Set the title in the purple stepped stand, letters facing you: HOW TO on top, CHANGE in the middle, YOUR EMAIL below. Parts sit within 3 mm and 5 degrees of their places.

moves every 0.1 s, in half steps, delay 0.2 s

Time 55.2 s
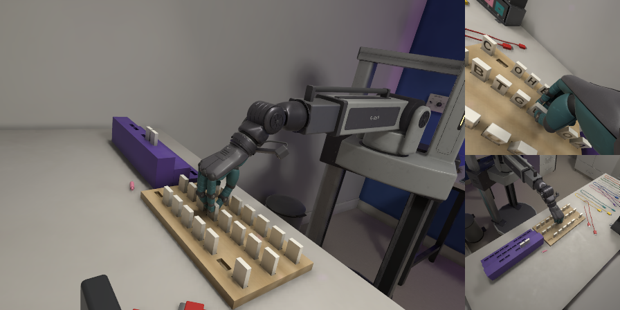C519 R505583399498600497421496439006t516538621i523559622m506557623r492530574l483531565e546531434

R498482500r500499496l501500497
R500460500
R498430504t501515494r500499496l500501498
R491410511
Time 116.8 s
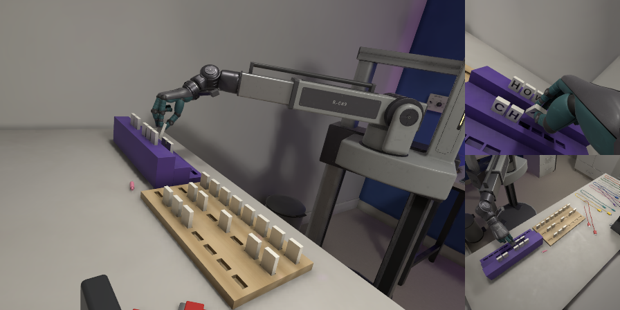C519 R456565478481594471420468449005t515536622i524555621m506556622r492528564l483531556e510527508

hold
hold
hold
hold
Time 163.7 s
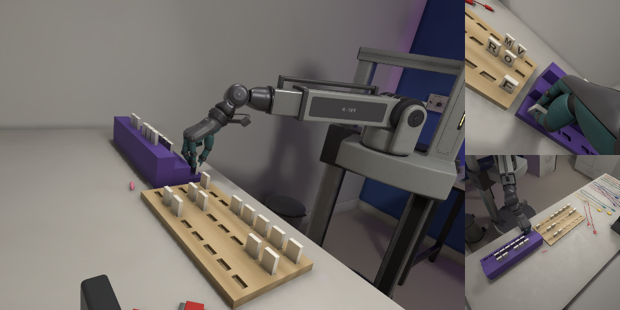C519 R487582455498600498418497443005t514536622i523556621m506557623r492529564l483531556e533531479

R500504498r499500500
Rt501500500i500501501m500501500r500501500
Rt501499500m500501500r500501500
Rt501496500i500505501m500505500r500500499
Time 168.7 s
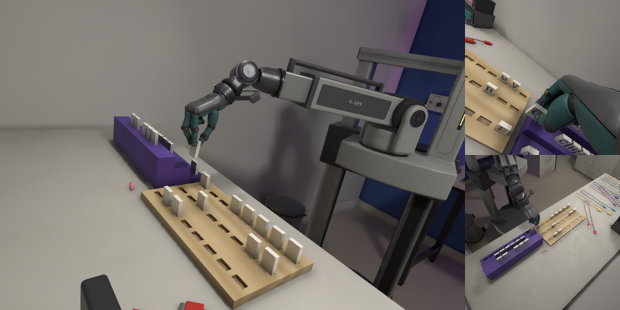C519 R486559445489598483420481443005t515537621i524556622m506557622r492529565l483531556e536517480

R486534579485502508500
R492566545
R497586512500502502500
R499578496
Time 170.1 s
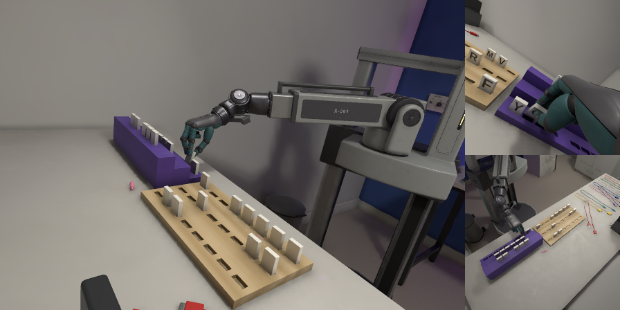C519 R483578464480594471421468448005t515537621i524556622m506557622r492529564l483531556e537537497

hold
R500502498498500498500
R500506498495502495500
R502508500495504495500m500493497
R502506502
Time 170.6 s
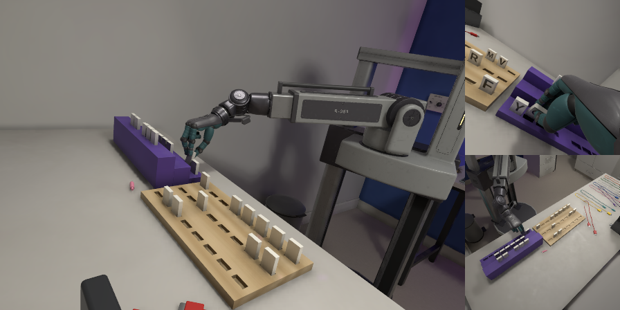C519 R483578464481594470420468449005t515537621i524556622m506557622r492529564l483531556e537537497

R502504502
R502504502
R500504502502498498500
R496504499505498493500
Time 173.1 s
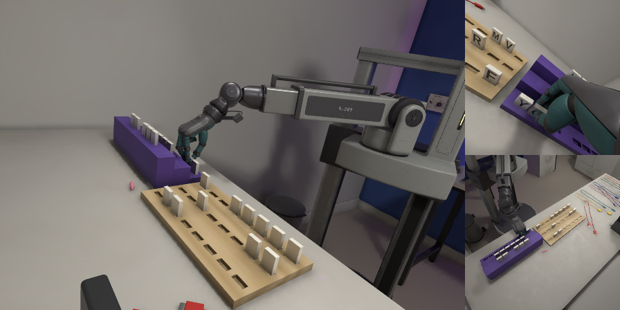C519 R482582463497600494417494444005t515537621i524556622m507557623r492529564l483531556e529531487

R504504501485500520500t500502500i500499500m500499500r500500499
R504504501490500515500t500499500i500501500m500501500r499500500
Rr499500500
Rt500499500i500501500m500501500r500500499
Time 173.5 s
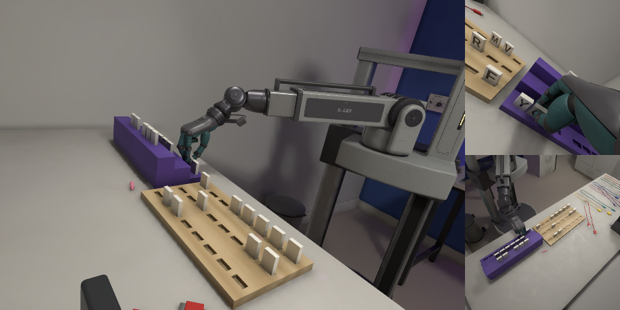C519 R482582463488599487418483445007t515536622i524558622m507558623r492529564l483531556e532534489

Rm500501500r500500499
Rt501496500i500504501m500504500
R500488498t501494500i500505501m500505500r500501504l500500502
R500468498t500496500r500501506l500500508
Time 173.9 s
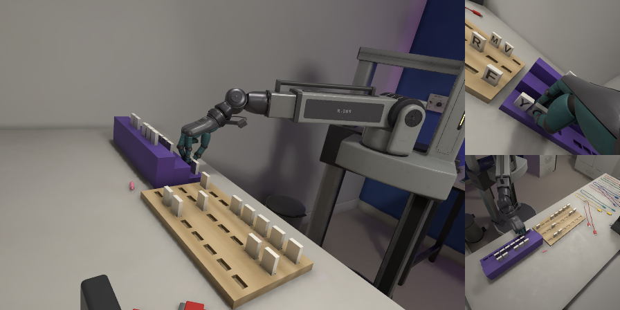C519 R482582463487598487418482445010t515535622i524559622m507560623r492528565l483531556e534535489

R508448487m499502500l500501511
R520438466500500498500i499501500r499502508l500500505
R538450442502498496500r499502507l500500505
R550476422504498497500r500501503l500501506
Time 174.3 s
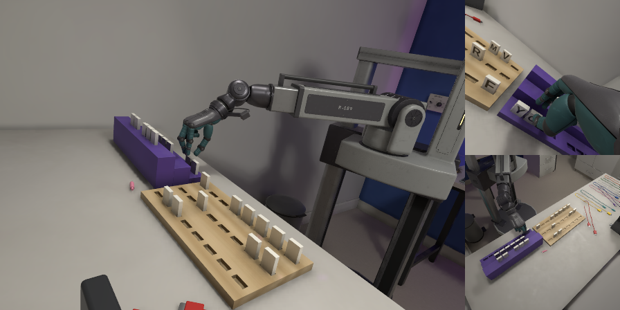C519 R484572459488598487418483445019t515530622i524564623m506564623r492530573l482531565e536527487

R557492413504498497500r500501502
R560496409504496497500r500500501l500501502
R558498409505496495500l500501502
R558498409505498495500
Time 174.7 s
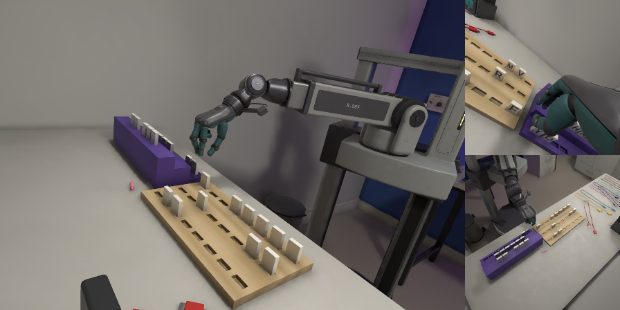C519 R495568444490599490419486443019t515530622i523564623m506564623r491532577l482532569e543523475

R558498411505498495500
R558496411503496494500
R558496411502496496500
R560498411504498497500
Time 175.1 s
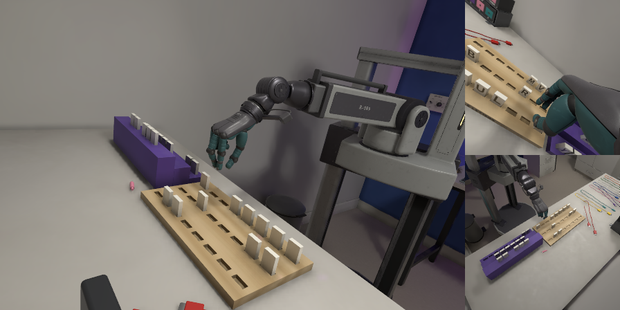C519 R508568424494600494419492441019t515530622i523564623m506564623r491531578l482532570e553521459

R555510416502498496500
R548528423502498496500
R535540444501498496500
R516544472
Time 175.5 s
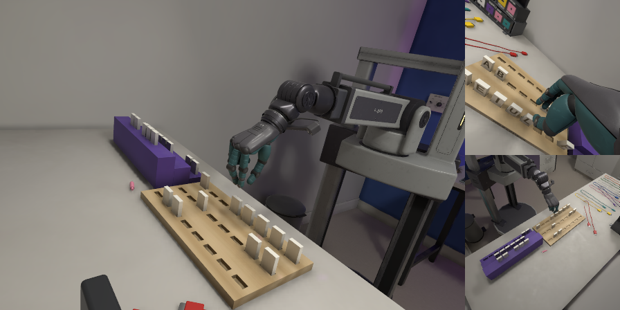C519 R521569405496600497420495440019t515530622i523564623m506564623r491531578l482532570e562520443

R505534491
R500514498
hold
hold
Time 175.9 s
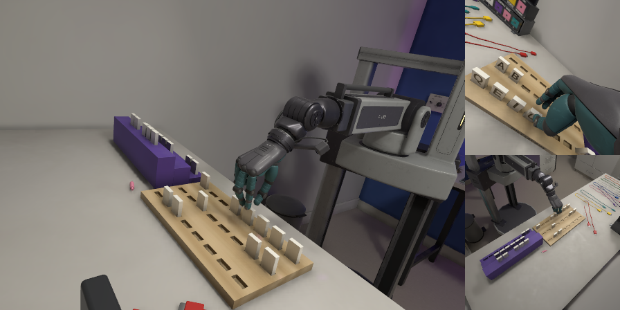C519 R525577399498600497421496439019t515530622i523564623m506564623r491531578l482532570e565527436

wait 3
R498500500
hold
R498500500
hold
R498500500
R498502500t500502500i500496499m500498500
R498514500502500500500t500505500i500494499m500495500
R500524500m500495500
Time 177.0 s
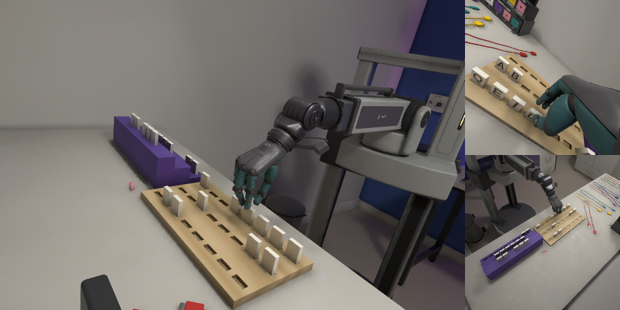C519 R525577399498600497421496439019t515530622i523564623m506564623r491531578l482532570e565527436

R500524500t500504500i500498500m500495500
R498520500t500504500i500498499m500495500
Ri500496499m500495500
Rt500499500i500499500m500500499
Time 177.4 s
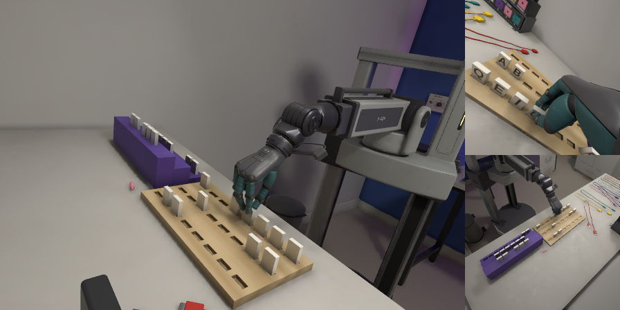C519 R525581400497600498421497439009t515535622i523558622m506559623r491531578l482532570e565530436

Rt500505498i500504501m500497498
Rt501512495i499501500m500494497r500499496l501499498
Rt502518493i499496499m499491496l501499496
Rm499490495r500499496l502499496
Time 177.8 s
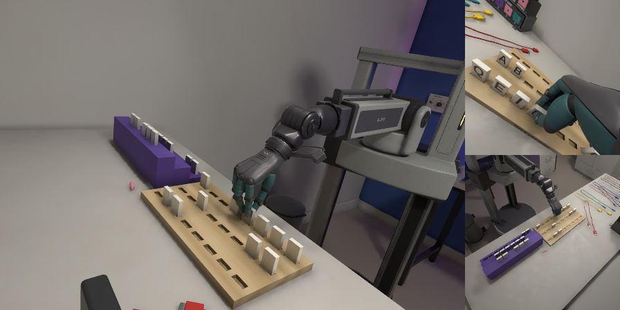C519 R525582400497600498421497439008t515535622i524558622m506558623r491531578l482532570e565531436

Rm499489495r500499496l502500496
Ri499494498r500499496l502500496
R500496498t501516494r500499496l501499496
R500476498r500499496l500499496
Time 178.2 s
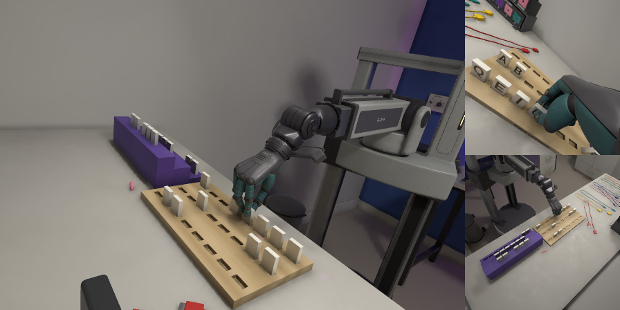C519 R525582400497600498421497439005t515538621i523559622m506557623r492530574l483531565e565531436

R498452502r500499496l500499496
R493422505r500499496
R486406516r500499496l501500498
R459422549496500501500r500500496
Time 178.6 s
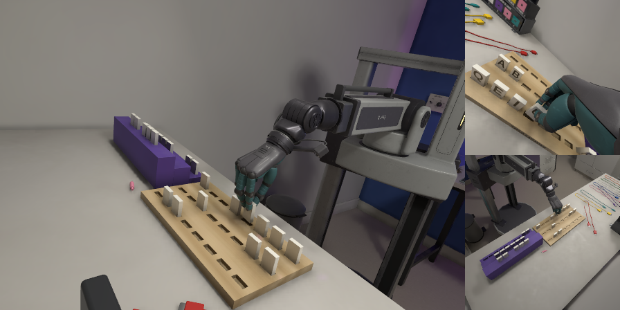C519 R525576400497600498421497439005t515538621i523559622m506557623r492529570l483530560e565526436

R435450584491500505500
R422472603489498507500r500500497l500501499
R422488607489498507500
R426494608489500509500
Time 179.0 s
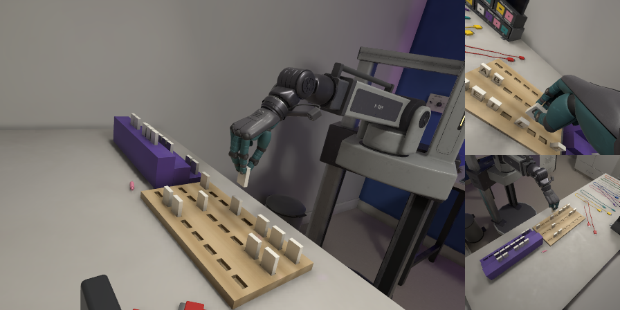C519 R517560410496600494421493439005t515538621i523559622m506557623r492528567l484530558e559514446

R427494612487500510500r500501497
R429494614487500510500
R431494612487500508500
R431494612489500509500
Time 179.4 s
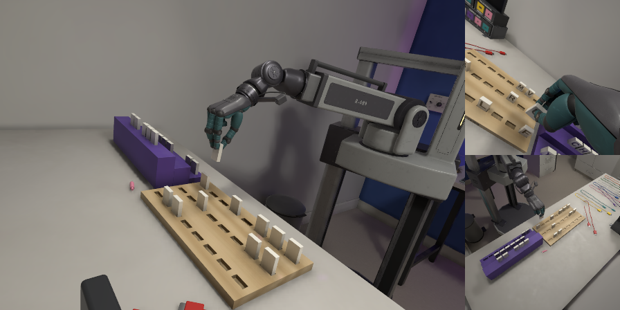C519 R500557434490598484422482439005t515538621i523559622m506557623r492528565l483531556e548515469

R432498610491500509500
R437514603491500507500
R446538588493500505500
R470574549498500504500
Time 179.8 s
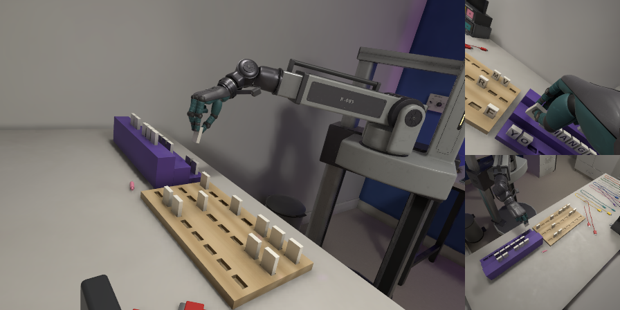C519 R485556460483595474424471441005t515538621i523559622m506557623r492529564l483531556e536518493

R490596513500500502500
R498582498
R501554496
R502526496
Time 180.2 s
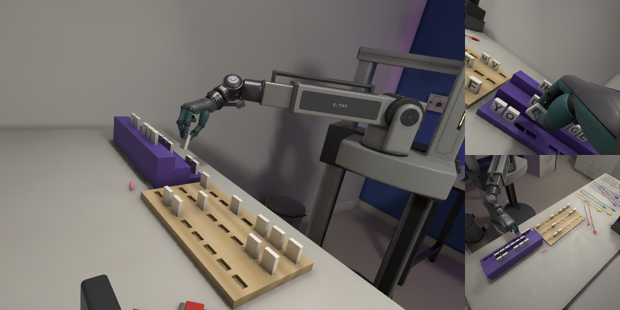C519 R477573472481594470425466442005t515538621i523559622m506557623r492529564l483531556e530534504

hold
hold
R498498498
Rt500515494
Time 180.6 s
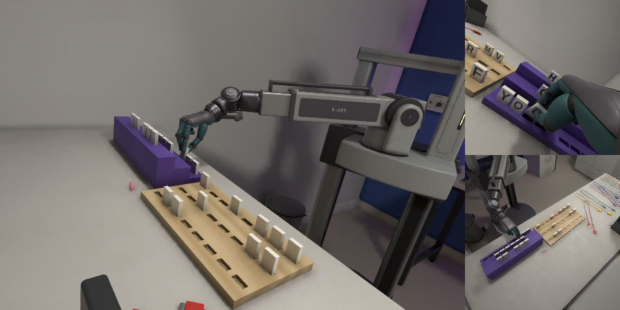C519 R477578472481594471425466442005t515538621i523559622m506557623r492529564l483531556e530537504

hold
R501500496
hold
hold
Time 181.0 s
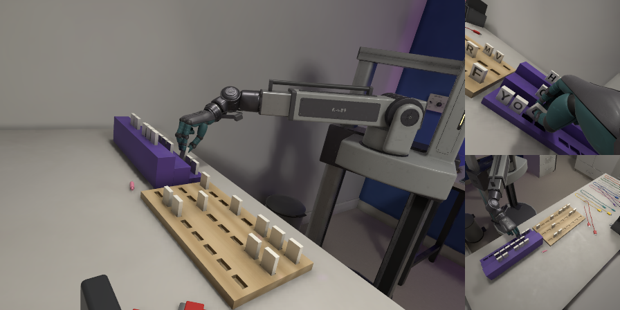C519 R477577472481594471425467442005t515538621i523559622m506557623r492529564l483531556e530537504

hold
R500502498
R504506497501498504500
R506506497501496504500
R506506499
R502504502
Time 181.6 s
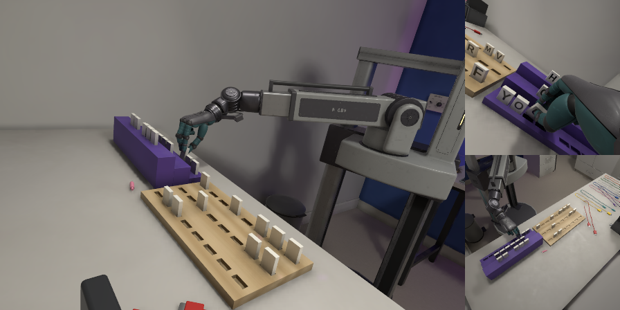C519 R478578472479594471426466442005t515538621i523559622m506557623r492529564l483531556e531538504

R501504504
R500504502502500498500
R496504499505500495500
R493504495511498489500
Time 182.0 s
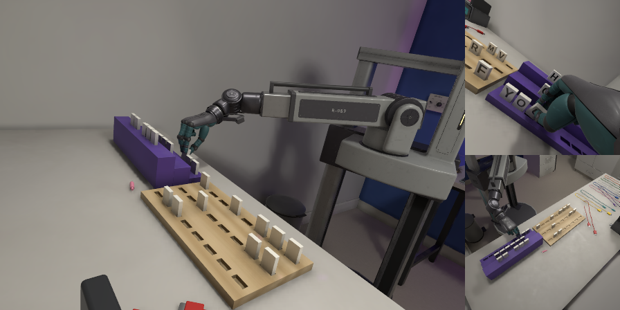C519 R479579472479593471427466441005t515538621i523559622m506557623r492529564l483531556e531539505

R493504489518498488500
R494504487520498486500
R494504487522498489500
R494506487519498490500
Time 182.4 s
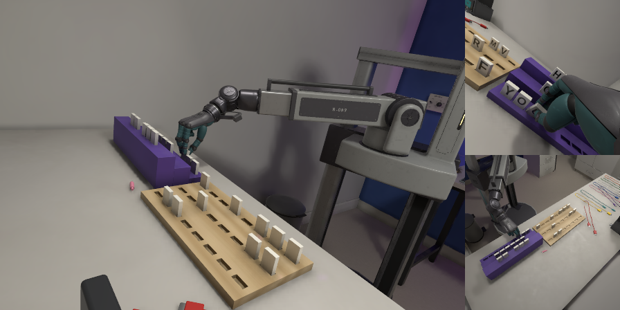C519 R478580472486597478426475438005t515538621i523559622m506557623r492529564l483531556e528536502

R495506489517500494500
R497504490514500498500
hold
R500502498
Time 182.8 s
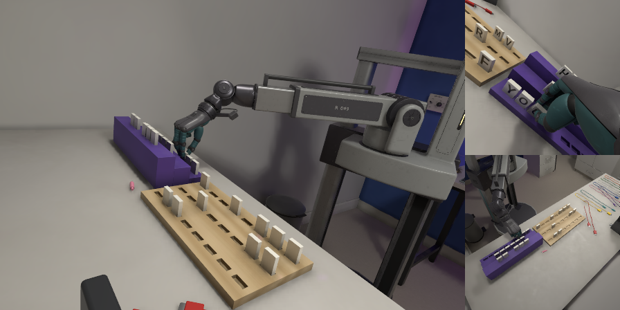C519 R477581470493600494425491434005t515538621i523559622m506557623r492529564l483531556e523532494

R500502498
hold
R498502498498500502500t499511496i500495499m500492497
R500502498491500509500t500504499i500498500m500497499r500500499
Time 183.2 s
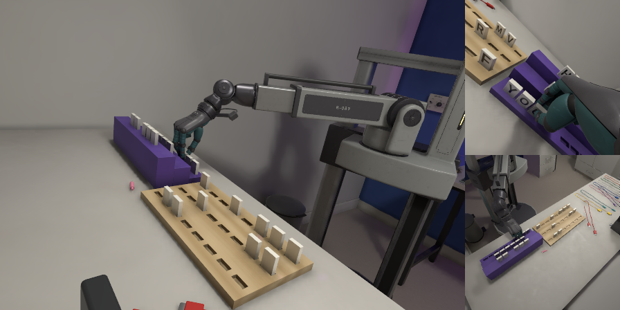C519 R477582470493600496425492434005t515538621i523559622m506557623r492529564l483531556e523532494

R504504501486500516500t500499500i499500500m500501500r500500501l501500500
R504504501490500513500i499501500r499500500l499500500
Rt500499500r500500499l499500500
R498502498t500499500i501502500m500501500r500500499l500500501
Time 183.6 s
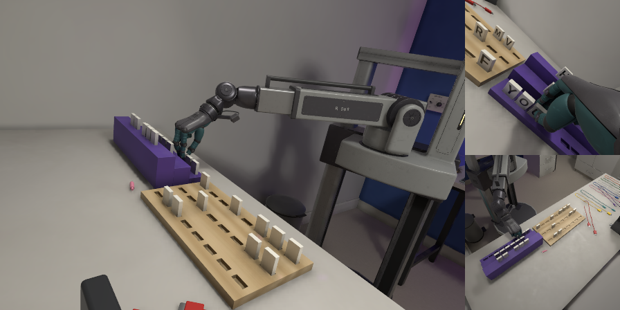C519 R477582470486598489426482435008t515536622i523560622m506558623r492529565l483531556e528535497

Rt500497499i501505500m500503499l501500500
Rt500497499i501505500m500504499
Rt500496500i500502500r500500502l500500502
R498494498i500501500m500503501r499501507l500499505
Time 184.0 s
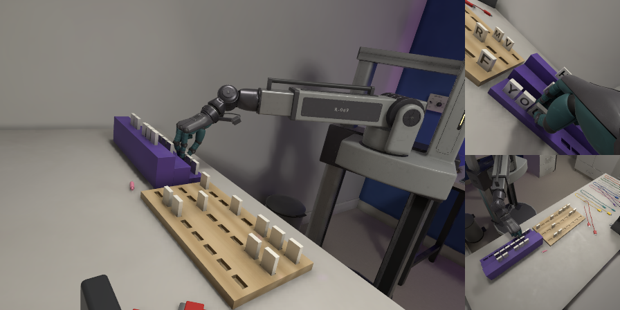C519 R477582470485598488426481435011t515535622i523562623m506560623r492529564l483531556e528535497

R500476498m500502501r499501506l500500509
R501454494l500500508
R507436477500500498500m500501500r500501503l500502508
R514432451502502496500i500499501r500501503
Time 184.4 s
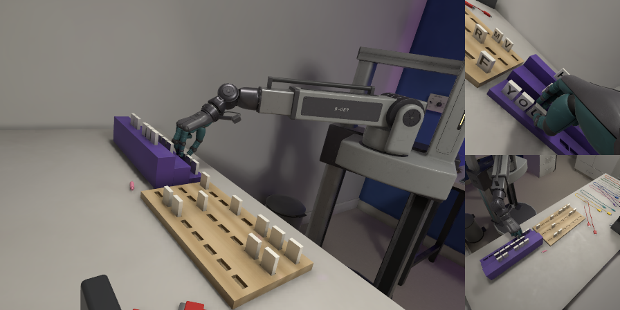C519 R477580470485598488426481435018t515531621i524565623m506564623r492529570l483530561e528533497

R524454424503502494500r500501503l500502505
R531480401503502494500r500501503l500501503
R534496393505504495500
R534500393505504493500r500500502l500500502
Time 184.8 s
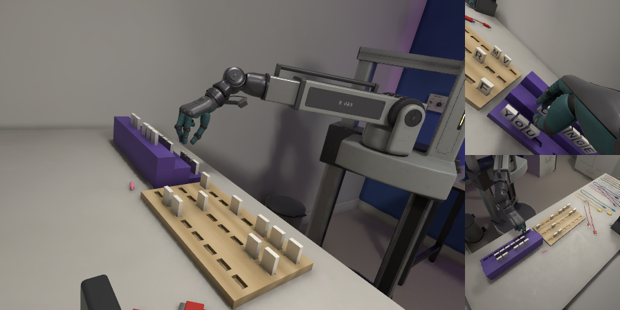C519 R481567460487599490425484436019t515531622i524565623m506565623r492531575l482532568e530522488

R533502395503504492500
R533502395503502492500
R534502393505502493500
R531508395505502495500
